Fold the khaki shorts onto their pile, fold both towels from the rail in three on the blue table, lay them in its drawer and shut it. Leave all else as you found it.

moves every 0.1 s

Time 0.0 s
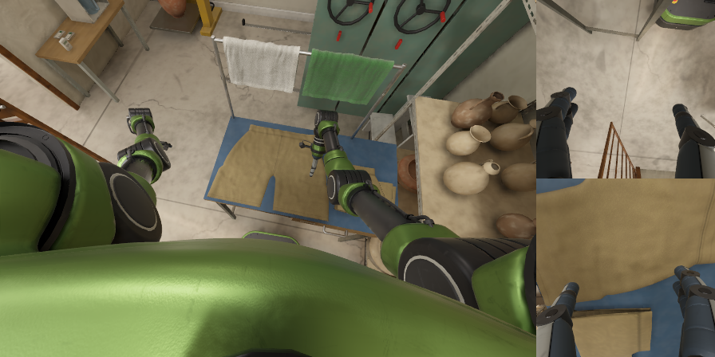C569 R555723355500600500517500599126t500425646i512574647m488574647e557637291 L370723360500600500483500401126t500575645i512426647m488426647e413629310

R501499498t500501500i500499500m500499500 L501498498t500499500i500501500m500501500
R500499499t500509500i500491500m500491500 L502498499500501500500t500491500i500509500m500509500
R499498500501501499500t500512500i500488500m500488500 L503497501501502499500t500488500i500512500m500512500
R498497502502502499500t500511499i500489499m500489499 L505496504502504499500t500489500i500511500m500511500
R497495504503504498500t500510499i500490499m500490499 L507495507502505498500t500489500i500511500m500511500
R496494505503505497500t500511500i500489500m500489500 L509494510503507498500t500489500i500511500m500511500
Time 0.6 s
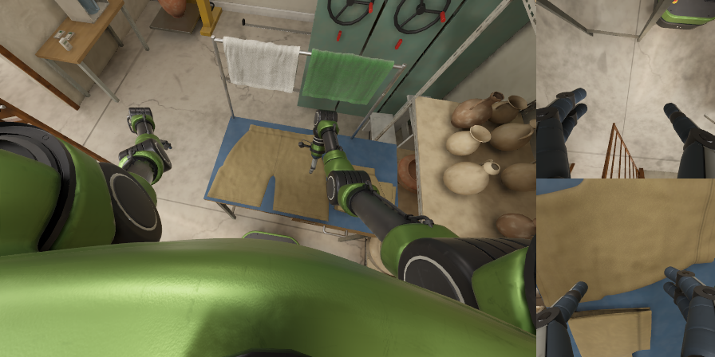C569 R554722356501600501519499598102t500439645i512559647m488559647e556637291 L371722362501600501480501402103t500561646i512440647m488440647e414630310

R494492507504506497500t500512500i500488500m500488500 L511492513504509497500t500489500i500511500m500511500
R492490508505508496500t500512500i500488500m500488500 L513490515505512496500t500489500i500511500m500511500
R491488510506509496500t500512500i500488500m500488500 L516489517505514495500t500489500i500511500m500511500
R489486510506511495500t500512500i500488500m500488500 L518487519506517495500t500489500i500511500m500511500
R487485511506512495500t500504500i500497500m500497500 L521485521506519495500t500494500i500505500m500505500
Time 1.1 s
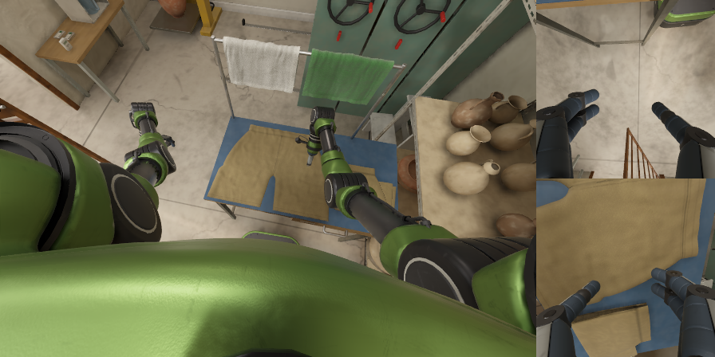C569 R551719360507599507529491595066t500458646i512541647m488541647e554638289 L376719368507600506465508407069t500544646i512457647m488457647e417632309

R485483510507513495500t500513498i500490499m500490499 L523483522507521495500t500493499i500506499m500506499
R484481510508514496500t500502500i500498500m500498500 L525481523507522494500t500497500i500504500m500504500
R482479509508515496500t500511498i500491499m500491499 L526480521506523494500t500493499i500506499m500506499
R481478508508515497500t500498501i500500501m500500501 L527478521506524495500t500483497i500513498m500513498
R481478506507516497500 L528478518506525496500t500495500i500504500m500504500
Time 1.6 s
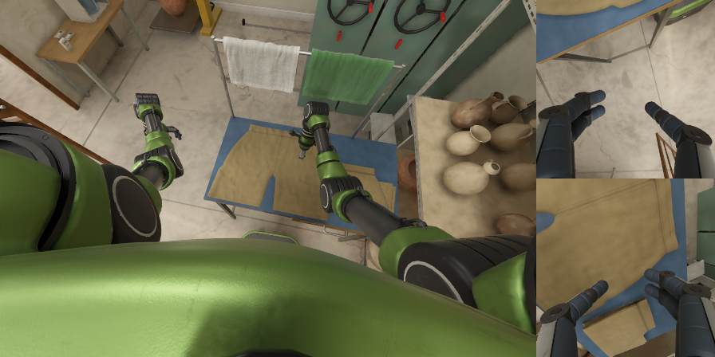C569 R545712365516598514545480587048t500468644i512533646m488533646e551640286 L386712377517598511440519422048t500532645i512467646m488467646e422634308

R480477504506516498500 L528478517506525496500t500504501i500498501m500498501
R480477503506516498500i500501500m500501500 L528477515506525497500
R478476501506516499500 L528476514506525497500
R478477499506516500500 L528476511505525498500
R477476497505516501500 L528476509505526498500t500501500i500499500m500499500
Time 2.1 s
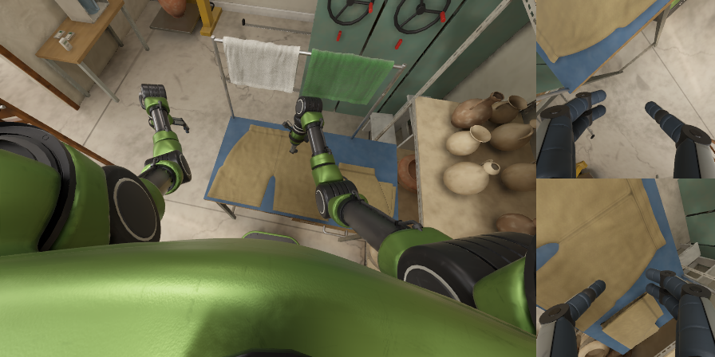C569 R537703367522596518562472573055t500463646i512535647m488535647e548642283 L397704383525596511419527448053t500536646i512465647m488465647e427638306

R477476496505516501500 L528475508505526499500
R477475494504516502500 L527475506504526499500
R477476492504516502500 L527475505504526500500
R476476491503516503500 L526475503504526500500
R476476489502515504500 L526475501504526501500
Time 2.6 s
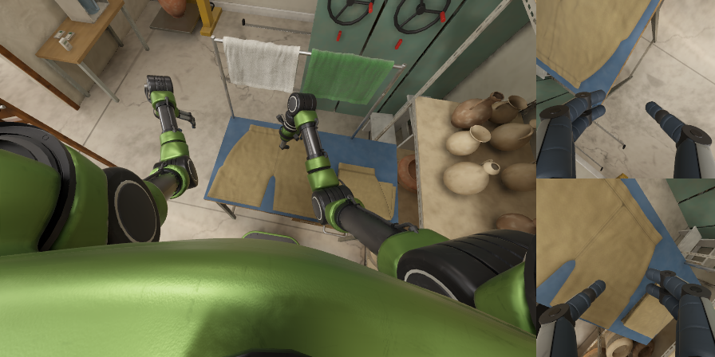C569 R527694365524595519577469556055t500463646i512535647m488535647e546644280 L407695386529595506407530481054t500536646i512465647m488465647e432640303

R475475488502515505500 L524474500504525502500
R475475486501515505500 L524474499504525503500
R474475484501515505500 L523474498504526503500
R474475482500515505500 L523474497503526504500
R474475481500514506500 L522474496503526505500
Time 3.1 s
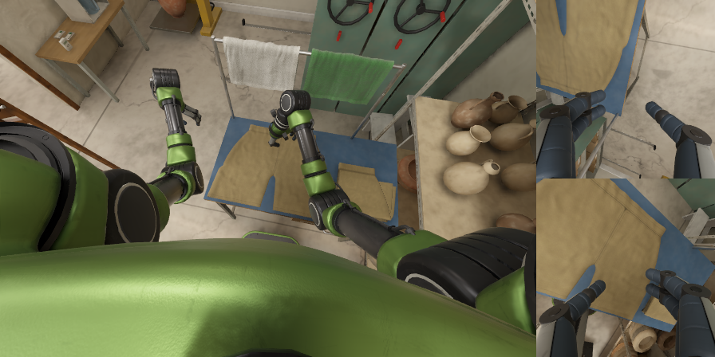C569 R517684360522596516588474539055t500463646i512535647m488535647e544645277 L416685386527596501405527515054t500536646i512465647m488465647e436643300

R474475480500514507500 L521474494503525505500
R474475478499514507500 L520473494503525506500
R474475476498514507500 L519473493504525506500
R474474475497513508500 L519473492504525507500
R474475474497513508500 L517474492504524507500
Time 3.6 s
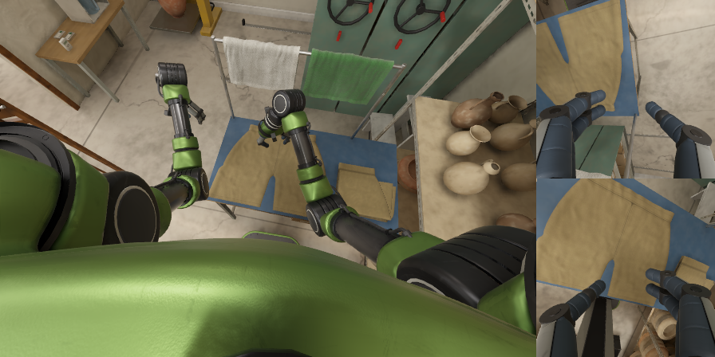C569 R506675352516598511596482522055t500463646i512535647m488535647e542646273 L423675384519598498414518548054t500536646i512465647m488465647e440645296

R475475474497512508500 L516474491503523508500
R477477474496511508500 L514476491503522508500
R480478475496510507500 L513477491503520508500
R482481477496508507500 L511479492502517507500
R484483479497507506500 L509482493502515506500
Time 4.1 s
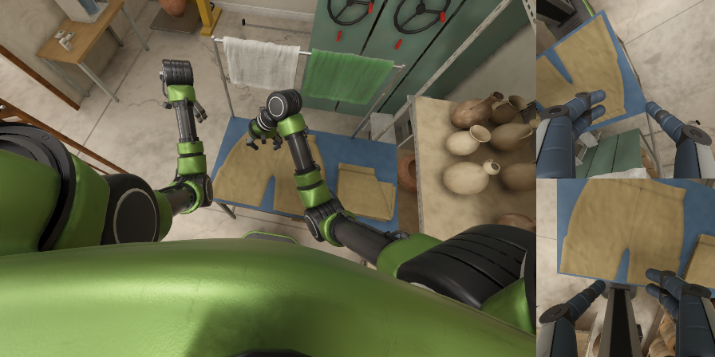C569 R497666343507600505599493508055t500463646i512535647m488535647e541647270 L428666381508600498430507571054t500536646i512465647m488465647e443647292

R487485481497506505500 L508484494502513505500
R489487484497505504500 L507486495502511505500
R492490487497504504500 L505489495502508504500
R494492489 L504491496501506503500
R497495492499502502500 L503494496501504502500
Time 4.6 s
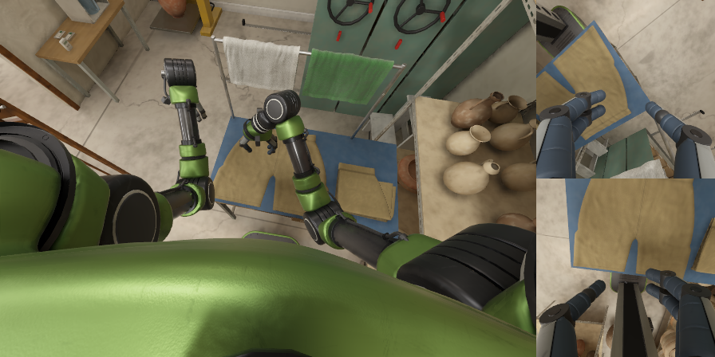C569 R492661337501600500600499501055t500463646i512535647m488535647e541648269 L430661380501600500441501580054t500536646i512465647m488465647e444648291

hold
R500498497
hold
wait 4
R502499498 L502498498
hold
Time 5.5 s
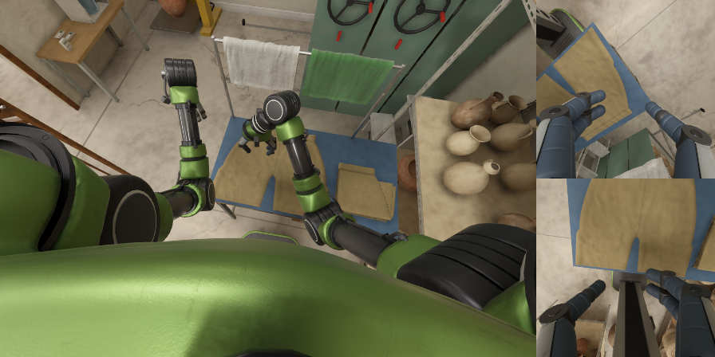C569 R491660336500600500600500500055t500463646i512535647m488535647e541648268 L430660380500600500442500582054t500536646i512465647m488465647e445648290

hold
L501499498
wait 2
B500501499
B498506494
B494515486
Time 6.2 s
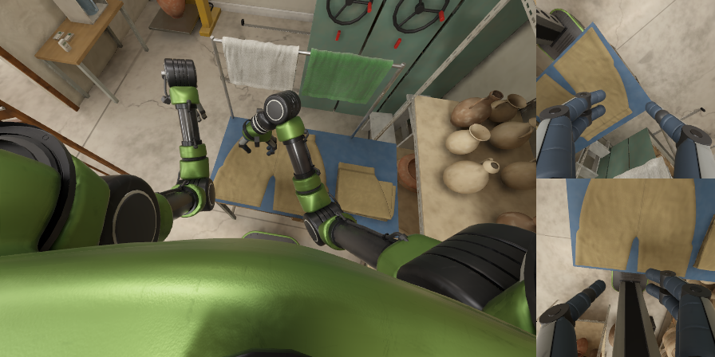C569 R491660336500600500600500500055t500463646i512535647m488535647e540648268 L430660379500600500442500582054t500536646i512465647m488465647e444648290

B490526476
B486537466
B484546458
B481553451
B480558446
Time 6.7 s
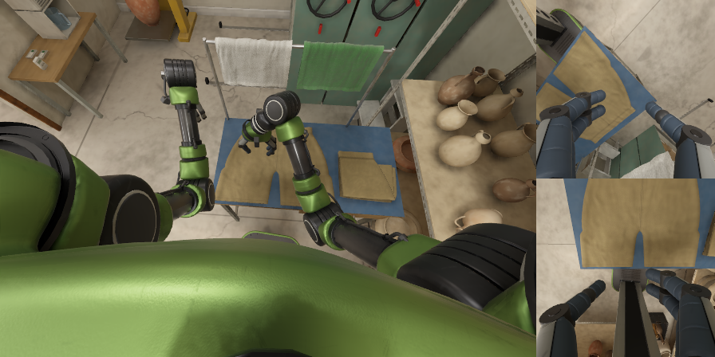C569 R491660336500600500600500500055t500463646i512535647m488535647e542648270 L430660379500600500442500582054t500536646i512465647m488465647e446648290

B479562442
B479563441
B479562442
B480560444
B481556448
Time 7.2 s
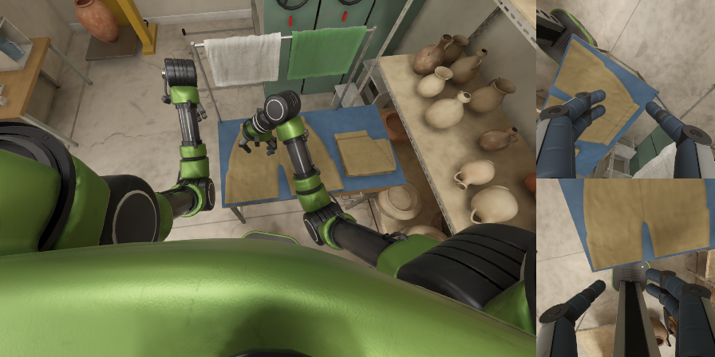C569 R492660336500600500600500500055t500463646i512535647m488535647e543648270 L431660380500600500442500582054t500536646i512465647m488465647e447648290

B482550453
B485542461
B488533469
B492522479
B495511488
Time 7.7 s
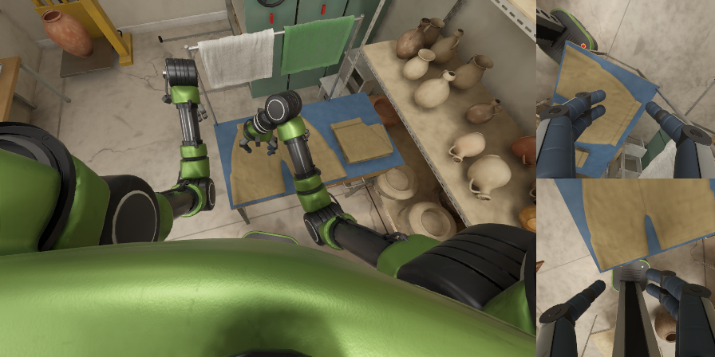C569 R493660336501600500600499500055t500463646i512535647m488535647e543648269 L432660380501600500442500582054t500536646i512465647m488465647e447648291

B496506493
B492508489
B483517478
B474527466
B467536456
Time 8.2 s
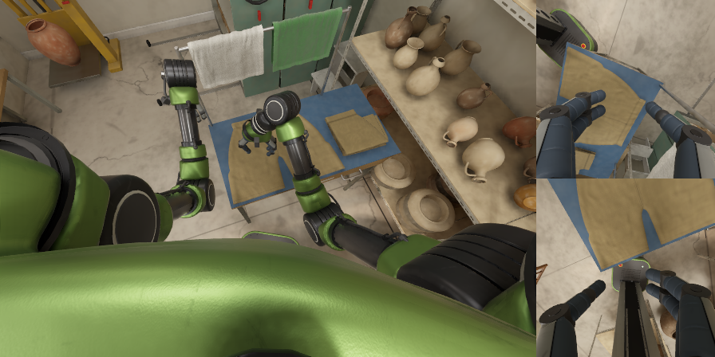C570 R490661335500600500600500500055t500463646i512535647m488535647e539648268 L429660378500600500442500582054t500536646i512465647m488465647e443648288

B462542448
B457547441
B455550437
B454551436
B455550437
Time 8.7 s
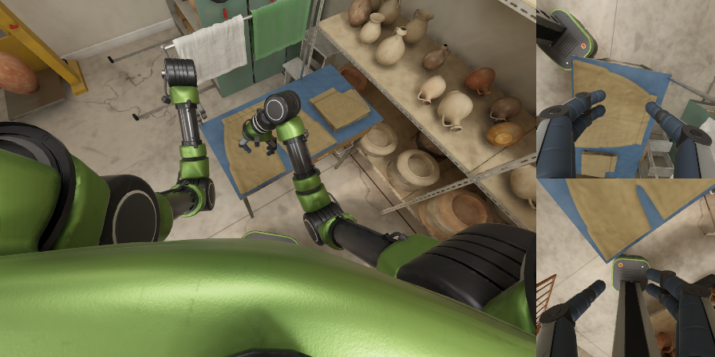C569 R492660336500600500600500500055t500463646i512535647m488535647e542648272 L431660380500600500442500582054t500536646i512465647m488465647e446648292

B457548440
B461544445
B466537453
B473529462
B480521472
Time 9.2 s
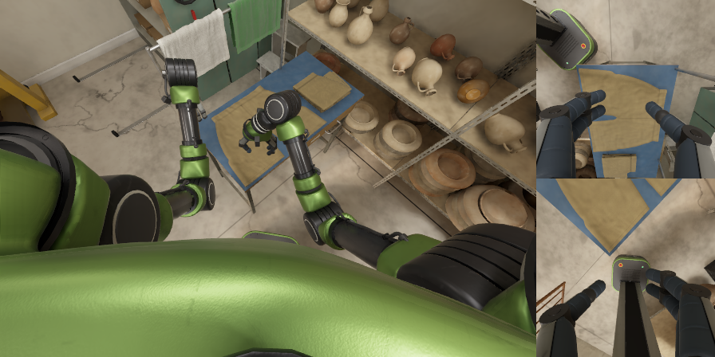C569 R492660337501600501600499500055t500463646i512535647m488535647e543648271 L431660380501600500442500582054t500536646i512465647m488465647e447648292

B489512484
hold
hold
hold
hold
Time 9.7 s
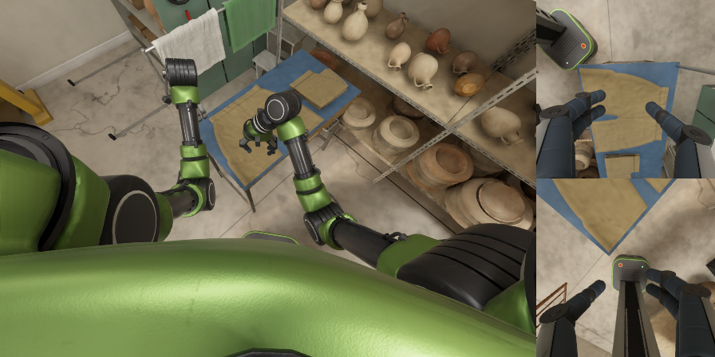C569 R492661336500600500600500500055t500463646i512535647m488535647e540648268 L431660379500600500442500582054t500536646i512465647m488465647e444648290

L498498496500500500500
hold
hold
hold
hold
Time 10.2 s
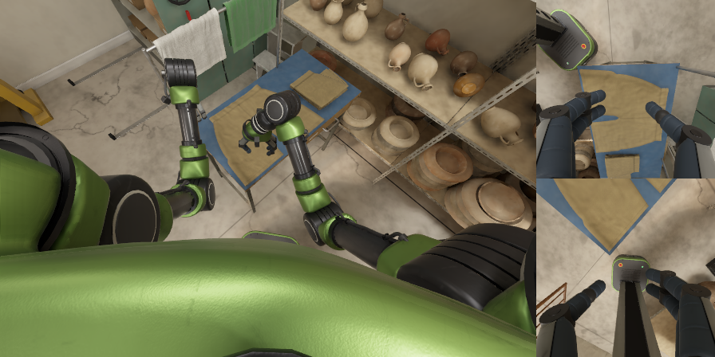C569 R492660336500600500600500500055t500463646i512535647m488535647e541648268 L431660379500600500442500582054t500536646i512465647m488465647e445648291

hold
hold
hold
hold
R500500498
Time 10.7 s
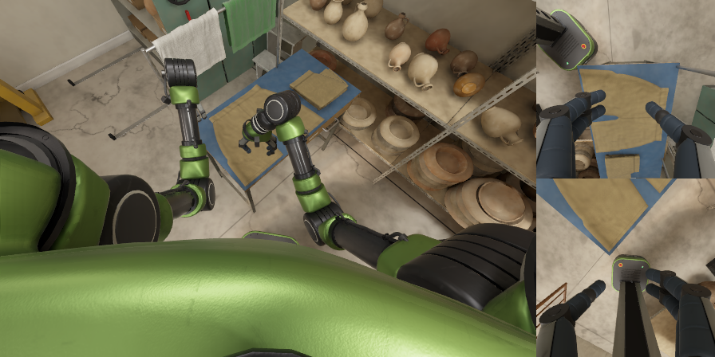C569 R492660336500600500600500500055t500463646i512535647m488535647e541648268 L431660379500600500442500582054t500536646i512465647m488465647e445648290

R501503499e500503501 L501503499e500503501
R501508499e500508501 L501508499e500508502
R502514499e500514501 L502514499e500514501
R501520499e500520501 L501519499e500520501
R501525499e500525501 L501524499e500524501
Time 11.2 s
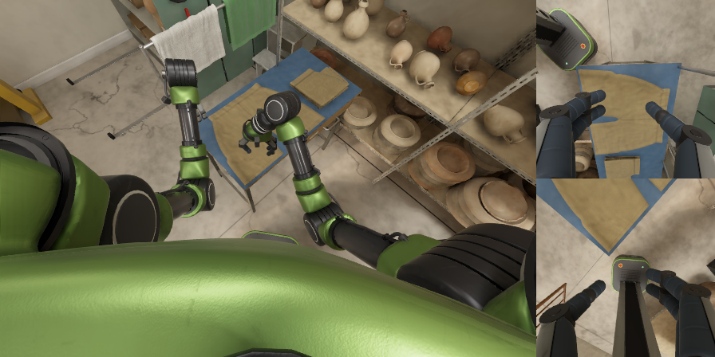C569 R492661336500600500600500500055t500463646i512535647m488535647e541647268 L431661379500600500442500582054t500536646i512465647m488465647e445647290

R501530499e501528500 L501530499e500528500
R501534498e501530499 L501533498e500530498
R501532498e501530499 L501532498e500530499
R501532498e501530500 L501531498e500530500
R501529499e500529501 L501529499e500529501
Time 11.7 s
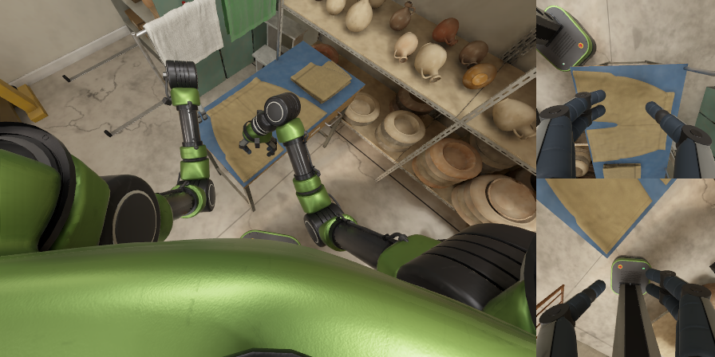C569 R492662336500600500600500500055t500463646i512535647m488535647e541647267 L431662379500600500442500582054t500536646i512465647m488465647e445647290

R501528499e500529501 L501528499e500529502
R501527499e500529502 L501527499e500529502
R500528499e500529501 L501528499e500529501
R500528499e500529501 L500527499e500529501
R501529499e500529501 L500528499e500529501
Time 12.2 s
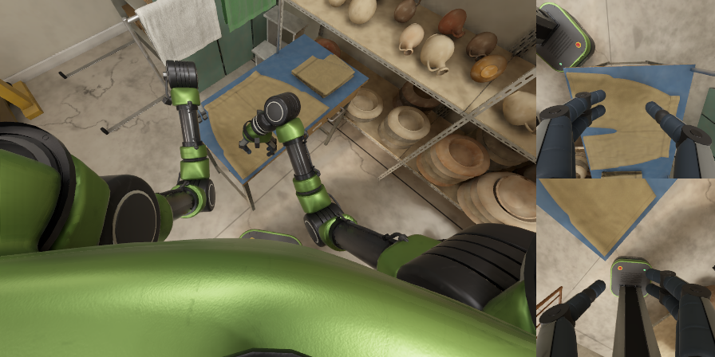C569 R492662336500600500600500500055t500463646i512535647m488535647e541647267 L431662379500600500442500582054t500536646i512465647m488465647e445647290

R501530499e500529501 L500529499e500529501
R501529499e500529501 L501529499e500529501
R501528499e500529501 L501527499e500529501
R501527499e500529501 L501528498e500529501
R501528498e500529501 L501528498e500529501
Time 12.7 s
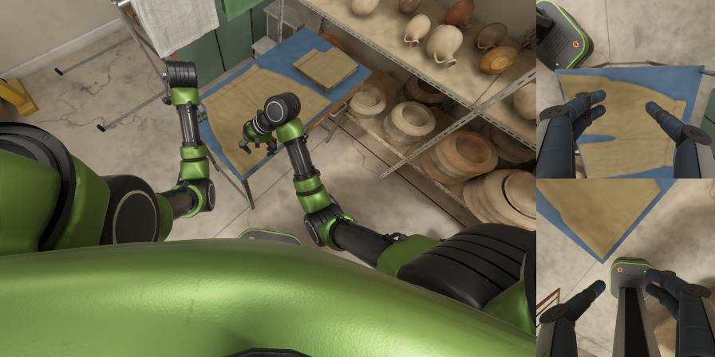C569 R492662336500600500600500500055t500463646i512535647m488535647e541647267 L431662379500600500442500582054t500536646i512465647m488465647e445647290

R501529498e500529501 L501529498e500529500
R501529498e500529500 L501529499e500529501
R500529499e500529501 L501528499e500529501
R500528499e500529501 L501527499e500529502
R500528499e500529502 L501527499e500529502
